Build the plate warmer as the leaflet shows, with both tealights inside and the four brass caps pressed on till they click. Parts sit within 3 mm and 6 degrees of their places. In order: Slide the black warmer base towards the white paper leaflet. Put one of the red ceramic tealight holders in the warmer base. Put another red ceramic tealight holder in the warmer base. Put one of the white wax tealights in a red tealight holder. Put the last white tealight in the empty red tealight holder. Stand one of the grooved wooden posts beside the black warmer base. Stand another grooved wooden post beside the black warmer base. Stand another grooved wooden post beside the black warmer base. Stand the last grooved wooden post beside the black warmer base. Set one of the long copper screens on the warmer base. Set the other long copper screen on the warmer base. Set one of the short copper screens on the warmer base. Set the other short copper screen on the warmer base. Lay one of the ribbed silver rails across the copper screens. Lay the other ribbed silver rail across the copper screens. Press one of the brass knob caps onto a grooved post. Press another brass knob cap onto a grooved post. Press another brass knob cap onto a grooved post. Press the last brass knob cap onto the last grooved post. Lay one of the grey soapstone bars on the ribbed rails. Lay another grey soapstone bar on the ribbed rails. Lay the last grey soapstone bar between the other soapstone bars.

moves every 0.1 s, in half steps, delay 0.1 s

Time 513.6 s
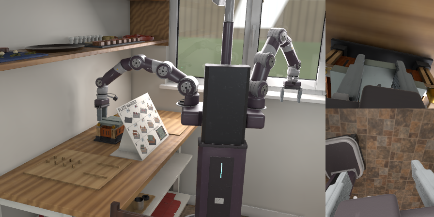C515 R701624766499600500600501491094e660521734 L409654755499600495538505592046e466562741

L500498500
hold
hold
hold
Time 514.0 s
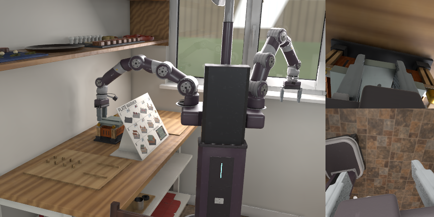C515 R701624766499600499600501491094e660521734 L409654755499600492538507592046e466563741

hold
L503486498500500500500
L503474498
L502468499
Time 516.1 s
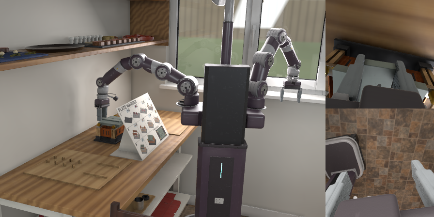C515 R701624766499600500600501491094e660522734 L409654754497599490538510592046e466561742

L505502504504500499500
L504504502514500495500
L502506499517500493500
L500498500497500500500
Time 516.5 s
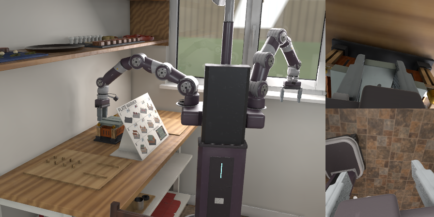C515 R701624766499600500600501491094e660522734 L409654755497600492538509592046e466561741

hold
L501498502
hold
hold
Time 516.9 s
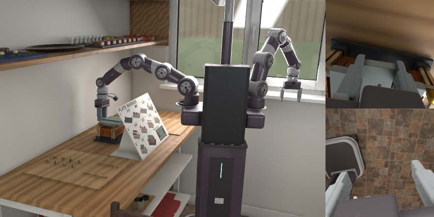C515 R701624766499600499600501491094e660522734 L409654755498600492538508592046e466561742

hold
L500486497
L502474499
L502468499
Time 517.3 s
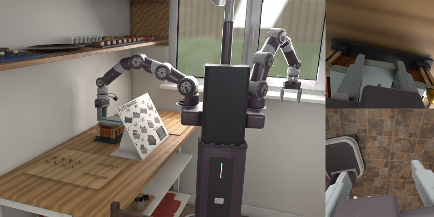C515 R701624766499600500600501491094e660522734 L409653755498600492538508592046e466561741

L503474498
L503484498
hold
hold
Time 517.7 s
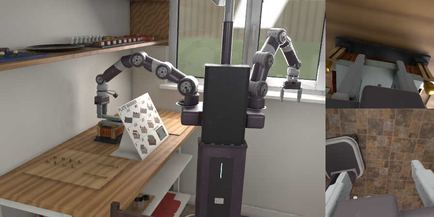C515 R701624766499600500600501491094e660522734 L409649755498600493538508592046e467558741

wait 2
L501500494
L500506493498500501500
L501508494
L503506498
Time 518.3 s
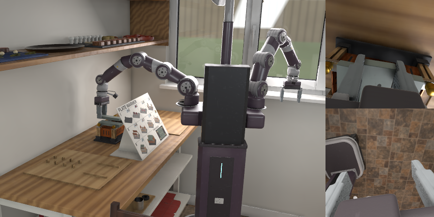C515 R701624766499600500600501491094e660522734 L409650754498600492538508592046e467559741

L503506498497500500500
L503508498
L503512498
L502496499
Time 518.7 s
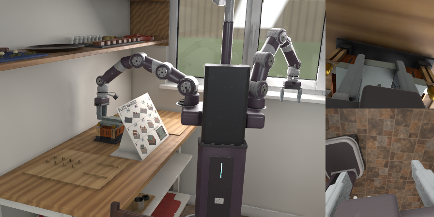C515 R701624766499600500600501491094e660522734 L408651754497600491538510592046e467559741

hold
hold
hold
hold
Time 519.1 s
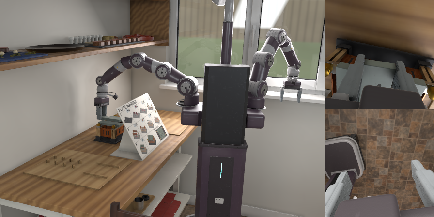C515 R701624766499600500600501491094e660522734 L408651754497600491538510592046e467559741

hold
L503488498502500499500
L503478498
L503480498
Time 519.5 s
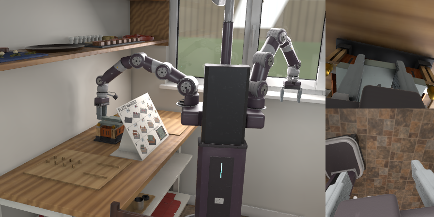C515 R701624766499600500600501491094e660522734 L408651754497600491538509592046e467559741

hold
hold
hold
L504496502
L506498505
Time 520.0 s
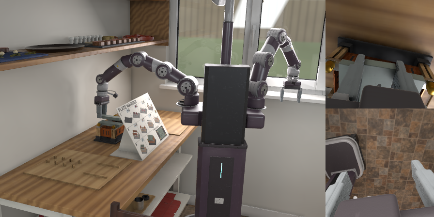C515 R701624766499600500600501491094e660522734 L409649754497600492538509592046e467558741

L507498507499500498500
L506498505
hold
L503500500
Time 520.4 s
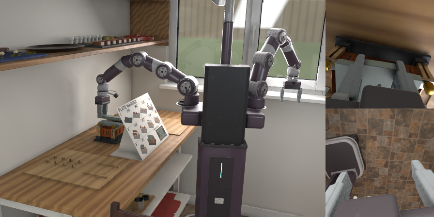C515 R701624766499600500600501491094e660522734 L409649755498600491538509592046e468558742

L504504499
L504506499
L502508499497500500500
L502508499
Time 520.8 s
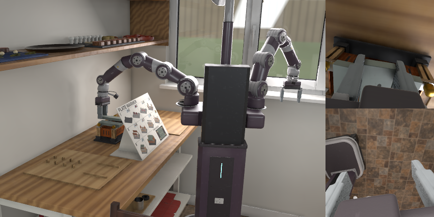C515 R701624766499600500600501491094e660522734 L409651755498600491538509592046e467559742

L503508498
L504506499
L506502501
L505498504502500499500
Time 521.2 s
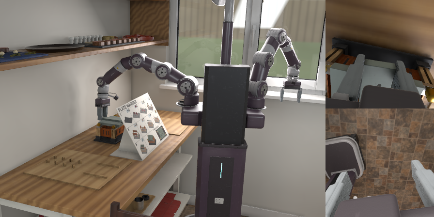C515 R701624766499600500600501491094e660522734 L409653755497599490538510592046e467560742

L504500502509498496500
L503500500515498494500
L503500498514498495500
L502498496508498497500
